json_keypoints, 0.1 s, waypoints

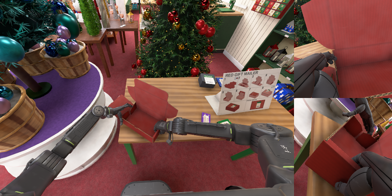R 418 -94 30, 2 -3 -100, 64 77 -1, 3, tips 14 33 103, 21 48 103, 4 50 104, -10 51 102, -23 52 91. L 532 104 54, -20 -59 -78, -89 44 -11, 81, tips 12 31 89, 18 -110 90, 3 -111 91, -11 -111 87, -26 -105 71. Base. Head -3 49. Camera 129 -5 688, 66 -3 -75, -5 -100 0
{"right": {"points": [415.8, -91.3, 149.7, 410.7, -103.4, 29.9, 425.7, -85.5, 29.7], "thumb": [13.6, 33.4, 102.6], "index": [20.7, 48.5, 103.4], "middle": [3.5, 50.0, 103.5], "ring": [-10.0, 50.8, 102.1], "little": [-22.8, 51.6, 91.3]}, "left": {"points": [555.2, 175.0, 147.8, 486.8, 126.0, 48.6, 576.5, 81.7, 59.6], "thumb": [12.2, 31.2, 89.3], "index": [17.7, -109.5, 89.9], "middle": [3.3, -110.7, 90.9], "ring": [-10.5, -111.1, 87.5], "little": [-25.9, -104.6, 70.5]}, "base": [0.0, 0.0, 0.000], "head": [-0.048, 0.850]}

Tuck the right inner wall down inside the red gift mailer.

{"right": {"points": [414.6, -91.0, 139.7, 411.8, -102.1, 19.8, 424.6, -86.8, 19.7], "thumb": [18.1, 66.8, 81.0], "index": [16.2, 30.8, 94.4], "middle": [3.8, 41.3, 99.4], "ring": [-9.6, 46.1, 100.2], "little": [-21.8, 49.7, 91.4]}, "left": {"points": [556.6, 173.0, 141.0, 484.0, 126.2, 43.7, 573.7, 81.2, 50.5], "thumb": [12.8, 31.2, 88.5], "index": [9.6, -91.6, 97.9], "middle": [3.5, -110.6, 91.3], "ring": [-10.6, -111.3, 87.5], "little": [-25.7, -104.5, 70.3]}, "base": [-0.2, 0.2, 0.001]}
